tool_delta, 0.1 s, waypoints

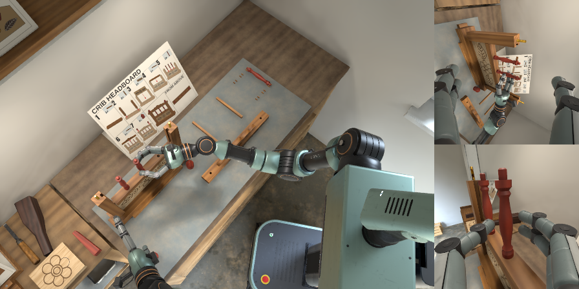R -264 1163 373, -95 0 -32, -32 0 95, 33, tips 0 -26 145, 12 25 147, -12 25 147. L -244 1014 114, -45 57 68, -32 -82 48, 126, tips 0 75 145, 12 -74 147, -12 -74 147. Base. Camera 1415, 0 93 36, 100 0 0

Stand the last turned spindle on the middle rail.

R499497476500500500492t500504500i500496500m500497499 L499500500500500500500t500500500i500500500m500500500 B500500500
